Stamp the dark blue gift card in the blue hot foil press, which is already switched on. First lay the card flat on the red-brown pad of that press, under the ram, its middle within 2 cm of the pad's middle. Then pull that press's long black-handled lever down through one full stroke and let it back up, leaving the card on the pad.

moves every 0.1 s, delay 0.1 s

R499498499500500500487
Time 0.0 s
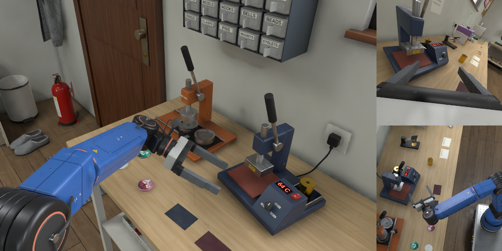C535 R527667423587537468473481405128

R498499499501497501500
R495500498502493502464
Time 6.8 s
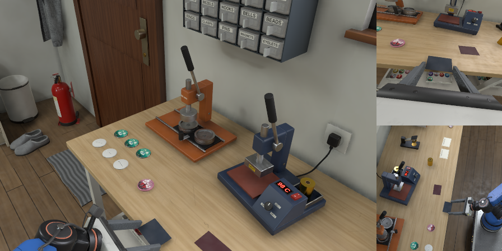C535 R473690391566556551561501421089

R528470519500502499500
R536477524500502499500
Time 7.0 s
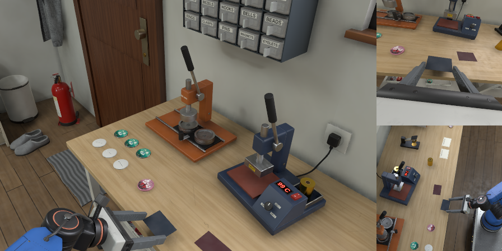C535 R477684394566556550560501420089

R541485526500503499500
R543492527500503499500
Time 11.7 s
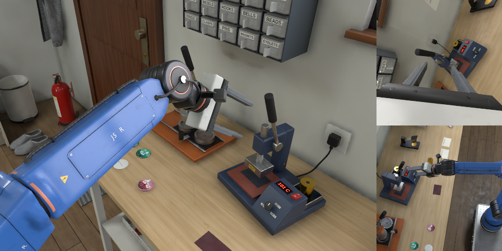C535 R538612425569559541463579450078

R512464502511509505500
R521490510
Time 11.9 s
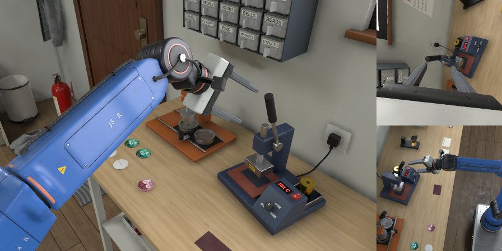C535 R538600423569559541452581466078

R525510514
R524516514
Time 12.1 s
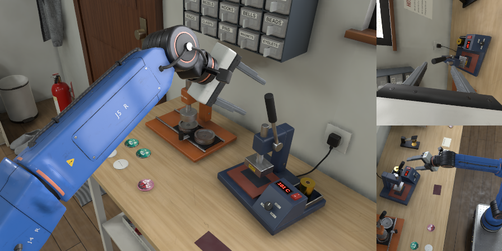C535 R542598425570559541449581471078

R523520514
R523520514
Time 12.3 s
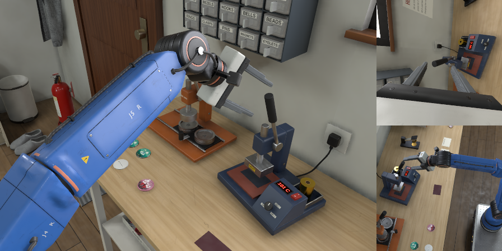C535 R548601428570559541449581471078

R521517512500500500500
R518514510
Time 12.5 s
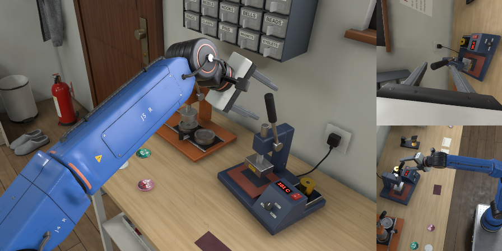C535 R553606431570558541450581470078

R510507506
hold
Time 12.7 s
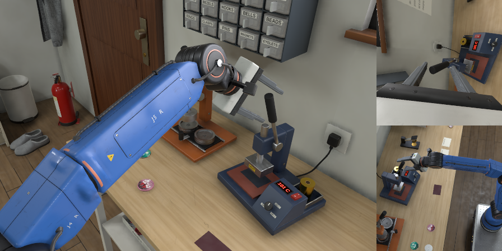C535 R557610434570559541449581470078

hold
hold
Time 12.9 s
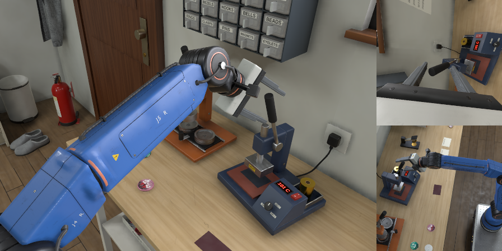C535 R558611434570559541449581470078

hold
R494502497
R489506494
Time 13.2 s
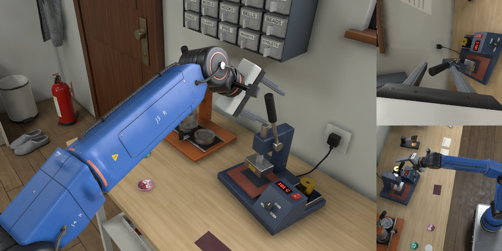C535 R558611434570559541449581470078

R482508489
R476512486500500499500
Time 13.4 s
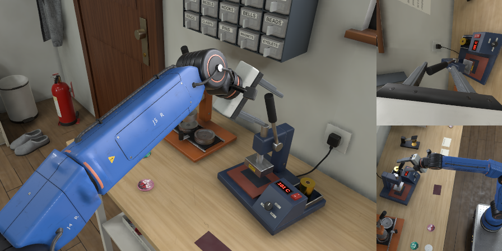C535 R556612433570558541450581470078

R470517483
R467522481501500499500
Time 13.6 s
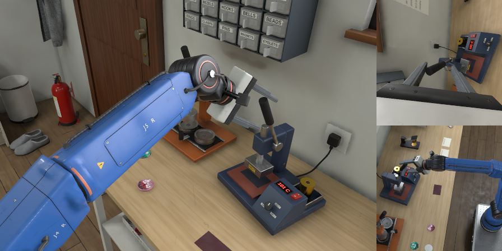C535 R551615430570558541450582471078

R466527480
R467532481
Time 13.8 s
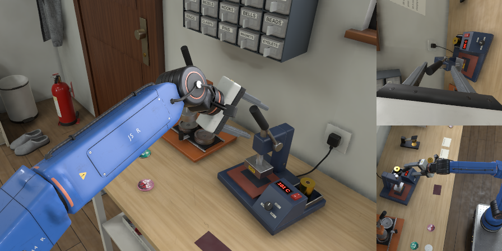C535 R545619426571557542451582471079

R471535483500500500500
R475535486
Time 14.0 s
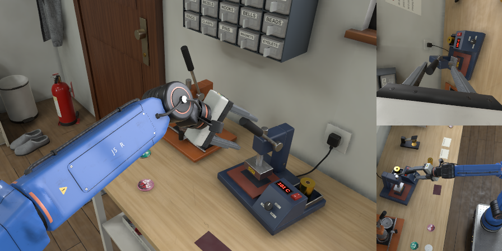C535 R538626422571556542452583472079

R480534489500500500500
R485532492500500500500
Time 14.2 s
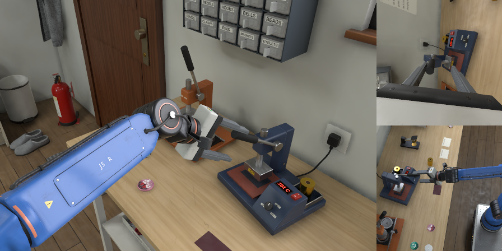C535 R533634419572555542452583472079

R489529494500500500500
R491526496
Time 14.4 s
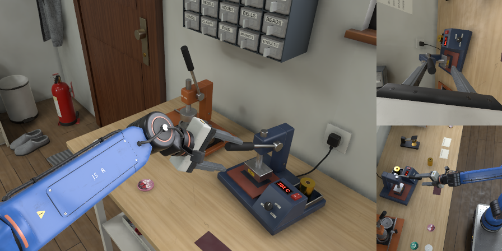C535 R530641418572554543453584473079

R494522497
R496517498499500500500
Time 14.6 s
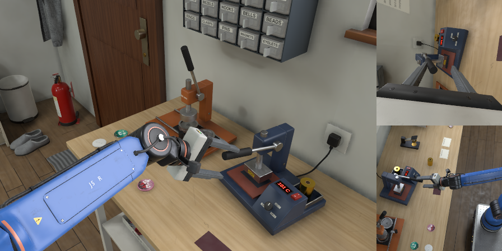C535 R528647417572554543453584473079

R498513499
R498511499
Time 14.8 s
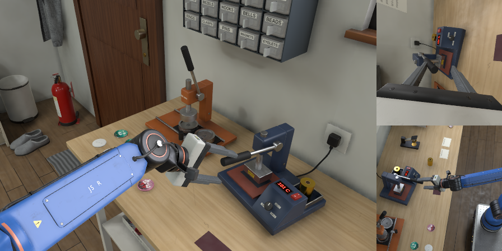C535 R527650416573554543454584473079

R498509500500500501500
R499508500
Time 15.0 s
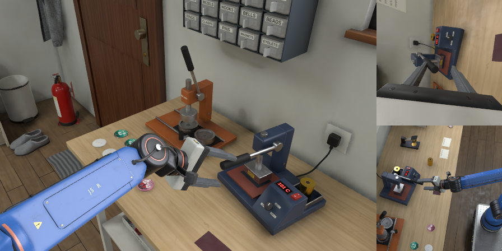C535 R527653416573553543454584473079

hold
hold
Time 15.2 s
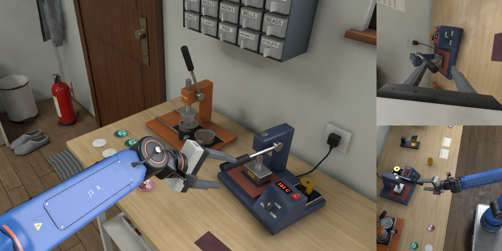C535 R527654416573553543454585473080

hold
R500495500
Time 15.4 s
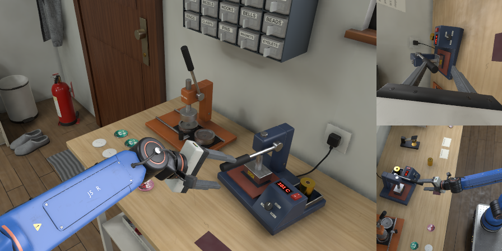C535 R527654416573552544455585474080

R501485501
R503473502
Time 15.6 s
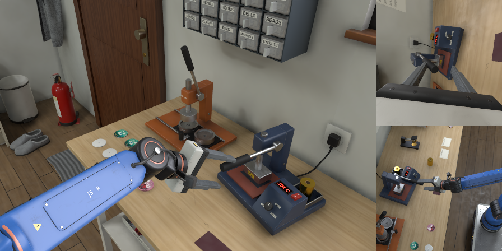C535 R527654416573553544455585473079

R506466504498500502500
R510462506
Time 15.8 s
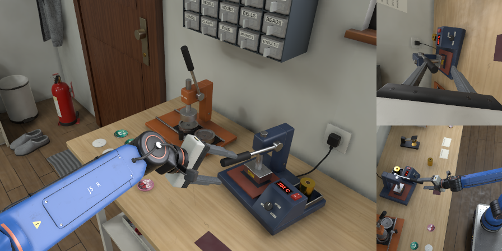C535 R528649416573553543454585473079

R513461508499500502500
R518460511499500502500
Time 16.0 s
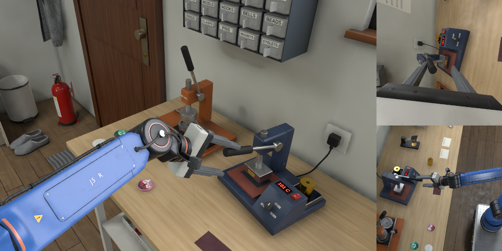C535 R530641417572554543453584472079

R522460513499500502500
R526462516
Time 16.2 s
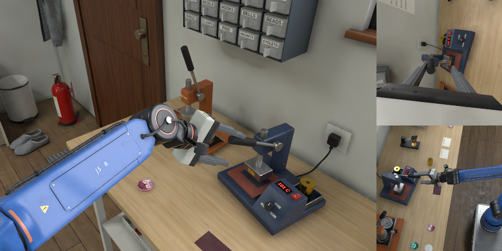C535 R533633420571556542452583472079

R529464517500500501500
R530468518
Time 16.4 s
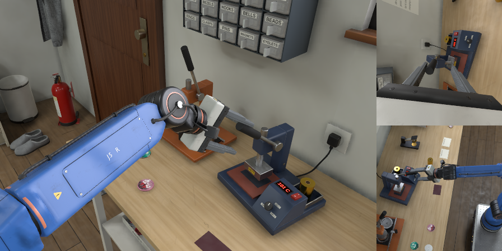C535 R538626423571557542451582471079

R530473518500500500500
R527479516
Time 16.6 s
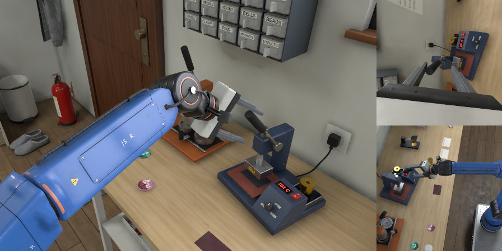C535 R545619426570558542450582471078

R523483514500500500500
R519485511
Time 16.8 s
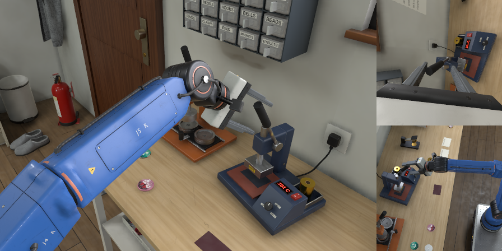C535 R551615430570558542450581471078

R515486508500500500540
R502483501500500499540
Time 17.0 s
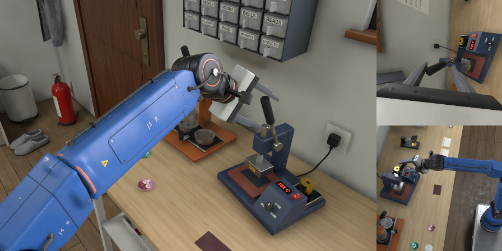C535 R555613433569559541449581470078

R489478494500500499540
R474471485500500499540
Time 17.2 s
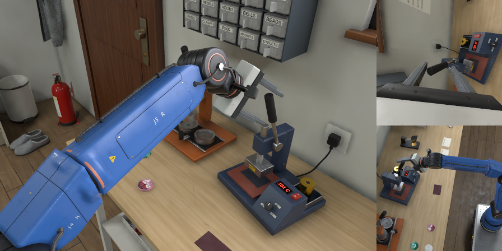C535 R557610433569559541449581470078

R465470480500500500540
R458472476500500500532
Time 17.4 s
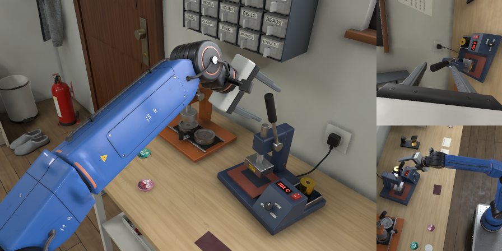C535 R552605431570559541450581470096

R459480476500500500500
R464487480
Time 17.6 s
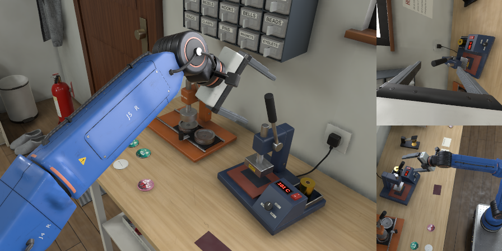C535 R543599425570559541450581470118

R473493484
R485497492
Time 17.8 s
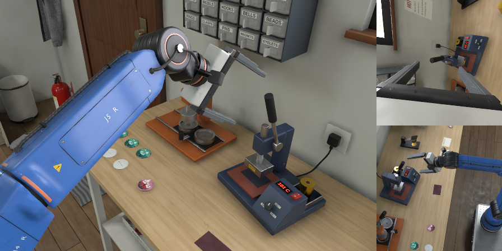C535 R536596421570558541450581470128

hold
R499499500
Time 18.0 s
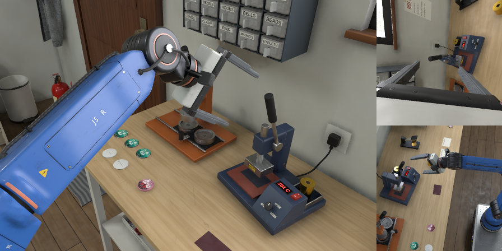C535 R532596419570558541450581470128

hold
hold
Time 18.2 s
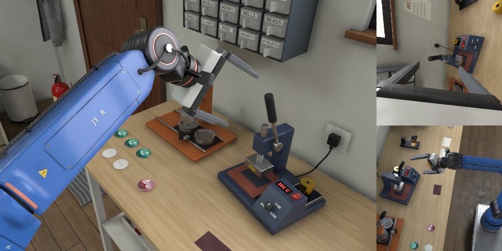C535 R532596419570558541450581470128

hold
hold
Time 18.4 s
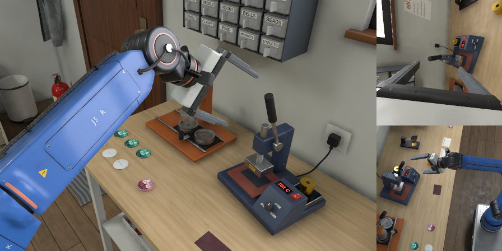C535 R532596419570558541450581470128

hold
hold
